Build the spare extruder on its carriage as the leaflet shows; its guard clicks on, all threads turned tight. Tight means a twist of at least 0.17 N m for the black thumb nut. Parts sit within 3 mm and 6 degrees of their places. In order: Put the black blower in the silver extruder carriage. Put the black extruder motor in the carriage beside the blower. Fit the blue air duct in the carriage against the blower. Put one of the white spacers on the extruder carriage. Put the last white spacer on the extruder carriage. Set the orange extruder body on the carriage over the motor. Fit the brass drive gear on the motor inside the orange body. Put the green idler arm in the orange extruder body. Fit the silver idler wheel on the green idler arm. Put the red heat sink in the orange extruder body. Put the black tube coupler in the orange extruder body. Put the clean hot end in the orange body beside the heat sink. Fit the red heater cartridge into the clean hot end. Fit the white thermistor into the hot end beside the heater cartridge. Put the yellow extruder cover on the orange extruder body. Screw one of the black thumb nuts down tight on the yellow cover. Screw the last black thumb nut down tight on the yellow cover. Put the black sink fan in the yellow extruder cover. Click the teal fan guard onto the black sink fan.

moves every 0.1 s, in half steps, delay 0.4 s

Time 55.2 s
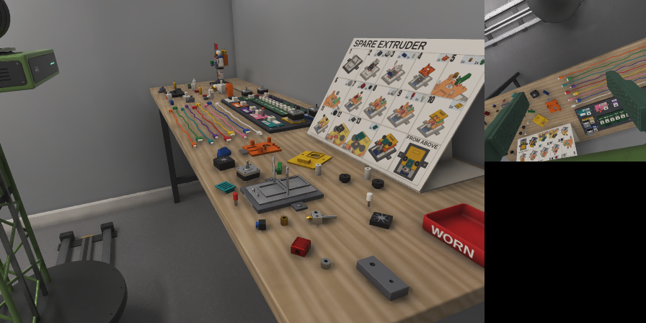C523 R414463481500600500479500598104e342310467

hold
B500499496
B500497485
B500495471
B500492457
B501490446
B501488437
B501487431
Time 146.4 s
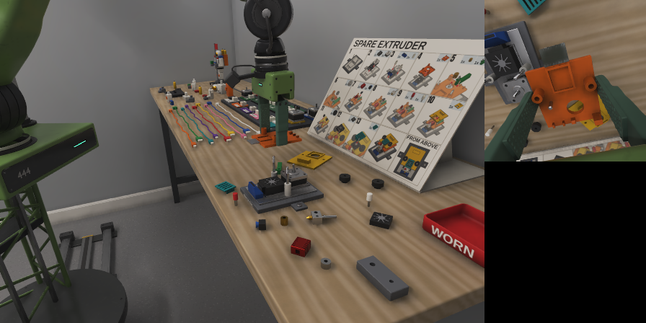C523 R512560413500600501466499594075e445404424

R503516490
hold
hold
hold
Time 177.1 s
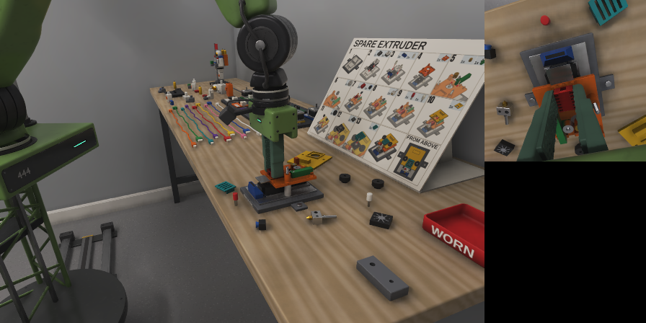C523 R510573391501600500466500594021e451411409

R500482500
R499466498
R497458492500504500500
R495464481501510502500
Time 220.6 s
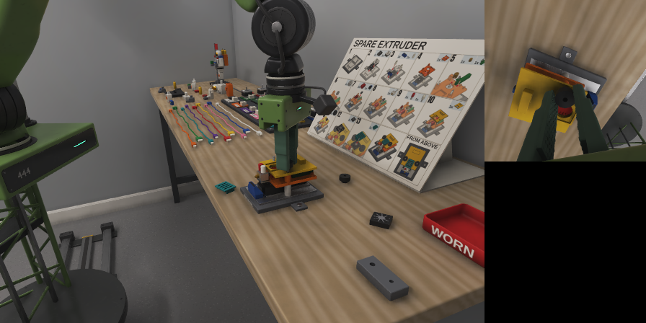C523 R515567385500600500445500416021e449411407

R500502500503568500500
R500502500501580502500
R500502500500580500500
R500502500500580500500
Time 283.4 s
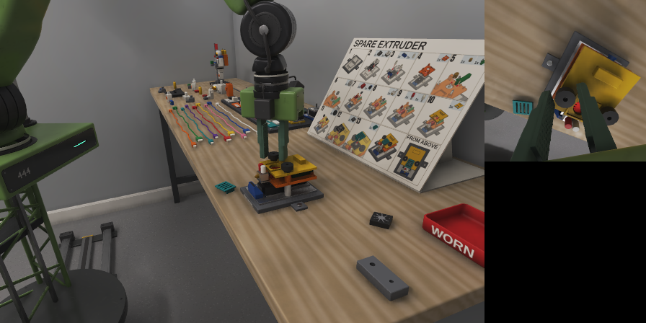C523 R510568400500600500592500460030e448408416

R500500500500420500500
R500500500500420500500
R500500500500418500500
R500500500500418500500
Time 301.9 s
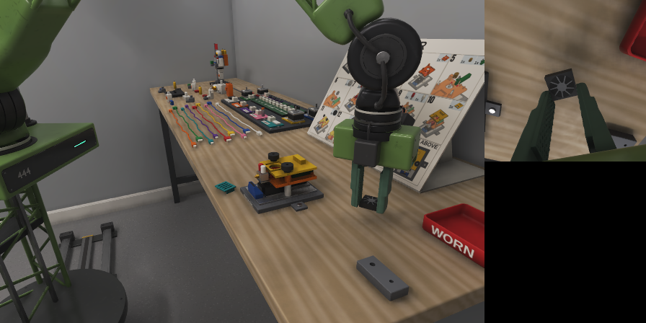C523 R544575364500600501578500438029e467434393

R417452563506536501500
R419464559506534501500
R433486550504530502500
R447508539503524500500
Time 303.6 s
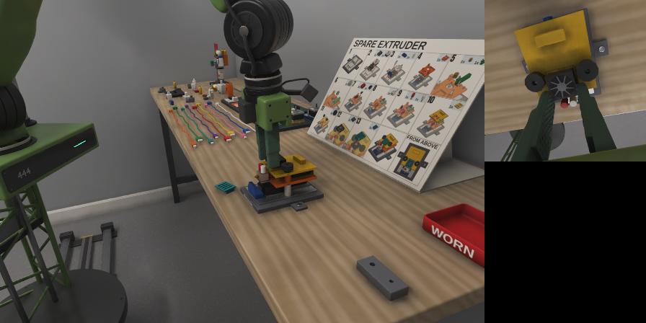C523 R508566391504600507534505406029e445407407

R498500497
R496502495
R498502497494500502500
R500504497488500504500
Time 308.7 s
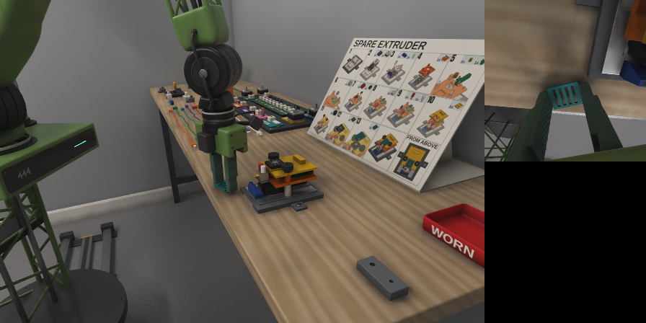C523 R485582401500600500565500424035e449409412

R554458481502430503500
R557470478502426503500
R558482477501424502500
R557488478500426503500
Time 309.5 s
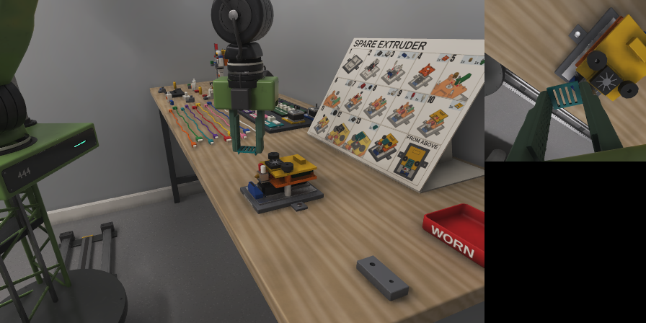C523 R499561396497600501598503481035e440401413

R508516497500488500500
hold
hold
hold
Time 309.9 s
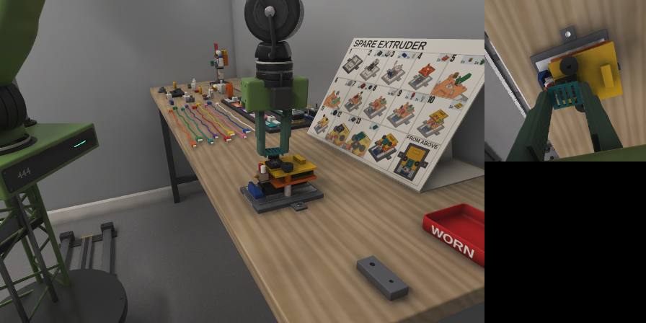C523 R510562392495600498596505528035e446407412

hold
R499502498500498500500
R499506498
R499506498
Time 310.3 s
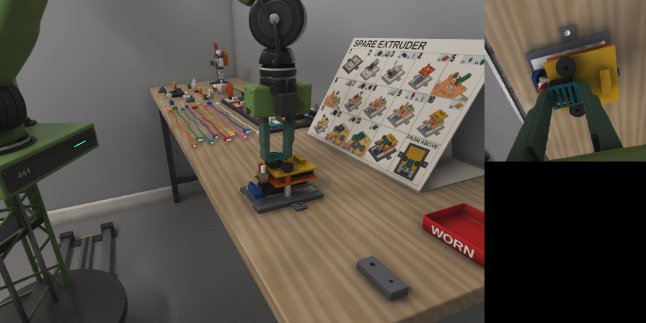C523 R511564392495600498594505533035e448408412

R498504501
R497502500
R496502498
R497502500502500493500
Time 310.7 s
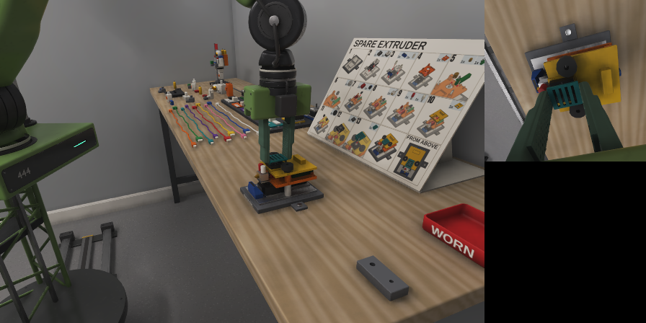C523 R511565391495600498594505534035e448408412

R501502502504500489500
hold
hold
hold
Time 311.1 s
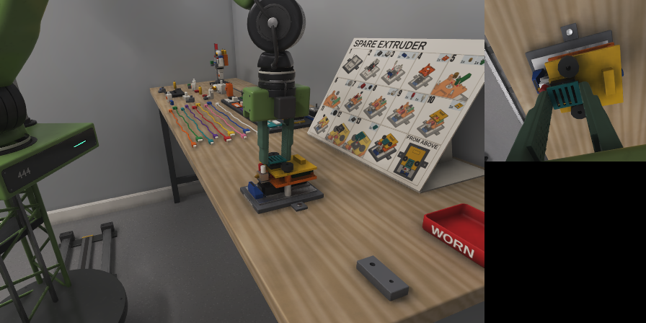C523 R510566391496600498594504534035e448409411

hold
R500500500499500498510
R500500500499500498504
hold
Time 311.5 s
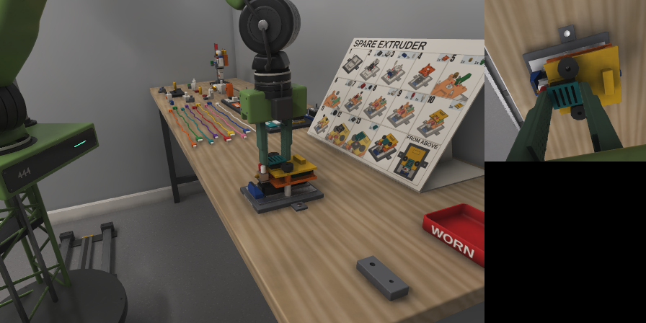C523 R510566391500600500594500534035e447408411

R500496500
R500490500
R500488500
R500490500
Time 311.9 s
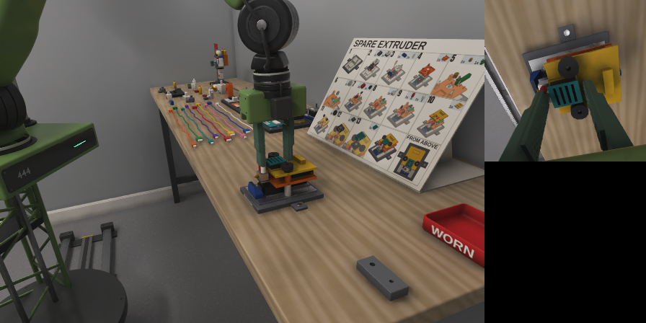C523 R510566391501600500594499534041e447407411

R500494500
hold
R500500500501500502461
hold
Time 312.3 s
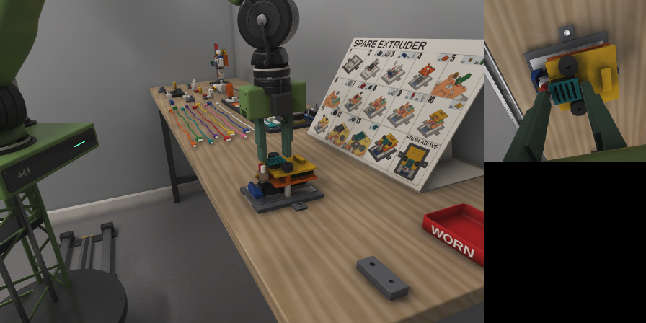C523 R510564391501600500594499534039e446406411

hold
hold
hold
hold
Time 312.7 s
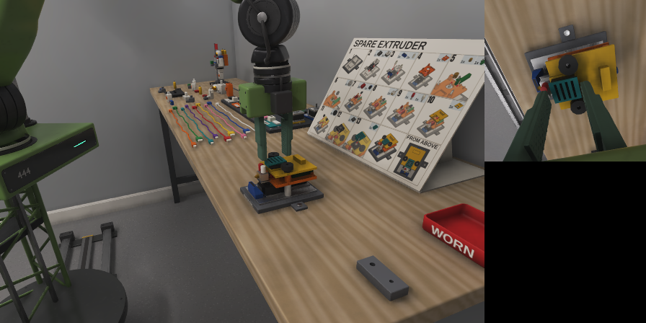C523 R510563391500600500594500534035e445406411

R500502500
R502508499
R502512499
R500508500
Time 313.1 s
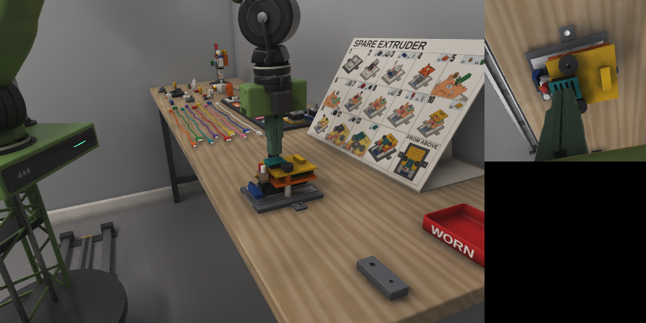C523 R510563391500600500594500534000e445406411

R500502500
hold
hold
hold
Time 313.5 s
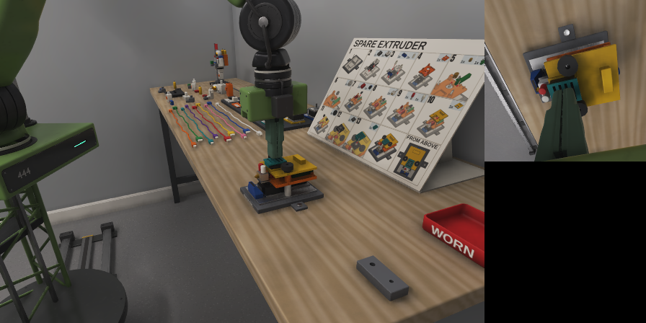C523 R510565391500600500594500534000e446407411

R500504500
R500508500
R500510500
R500510500
R500512500
R500514500
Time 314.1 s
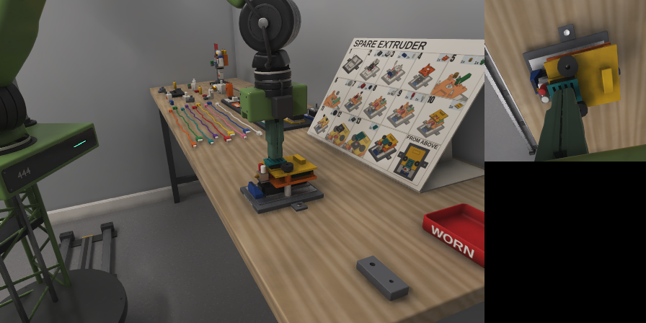C523 R510565391500600500594500534000e447408411

R500518500
R500524500
R500528500
hold
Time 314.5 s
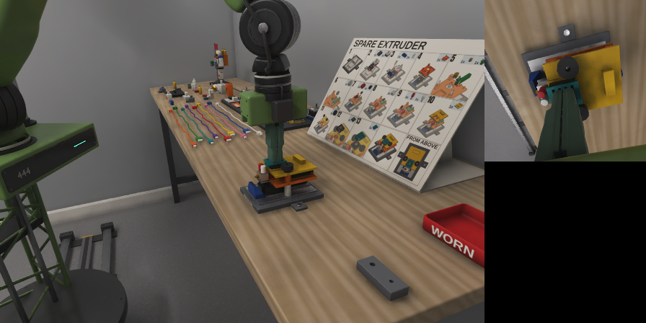C523 R511567391500600500594500534000e448408410

hold
R500504500
R500478500
R499432498
R497394500499500498540
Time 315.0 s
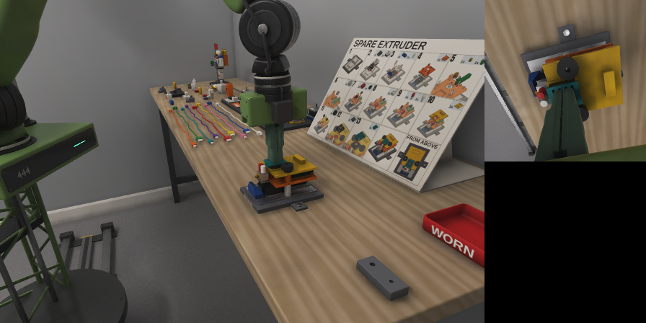C523 R511567391501600500594499534000e448409410

R498394501500500500540
R501410502500500500540
R502436499500500500540
R498458501500500500535
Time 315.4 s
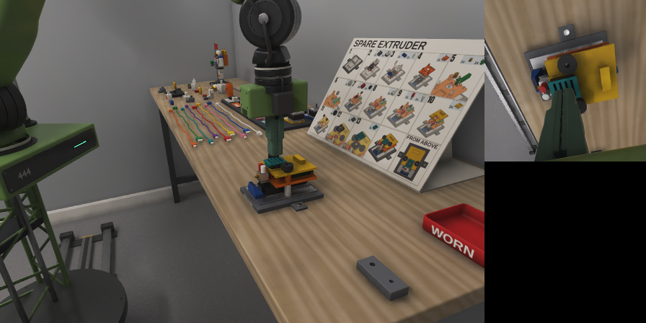C523 R511560391500600500594500534000e443405411

R500482500
R500494500
hold
hold
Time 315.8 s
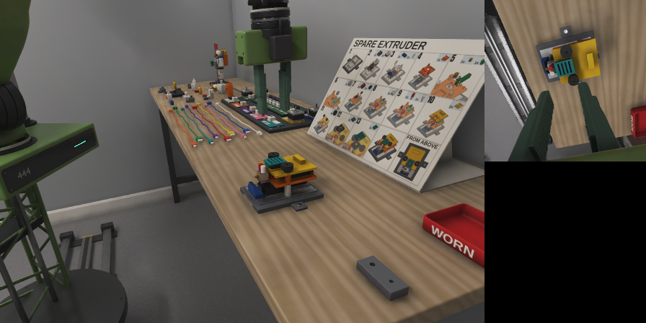C523 R510540391501600500594499534040e432395415

hold
hold
hold
hold
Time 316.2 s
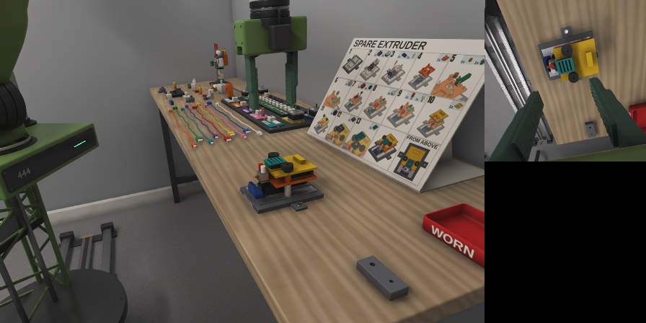C523 R510538391501600500594499534060e430394416

hold
hold
hold
hold
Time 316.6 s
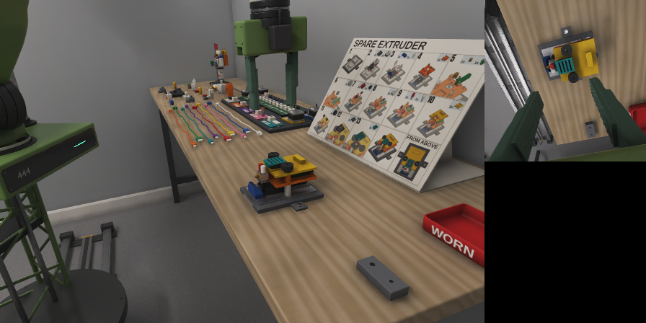C523 R510538391501600500594499534060e430394416

hold
hold
hold
hold
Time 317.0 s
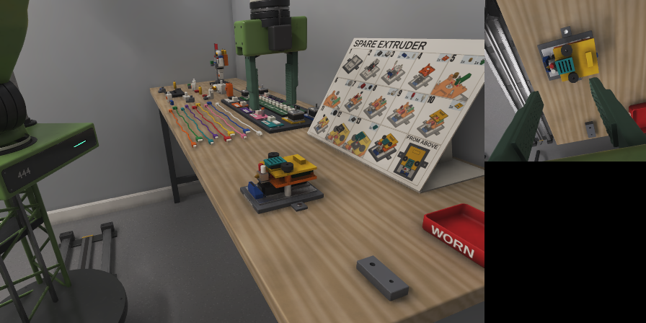C523 R510538391501600500594499534060e430394416

done
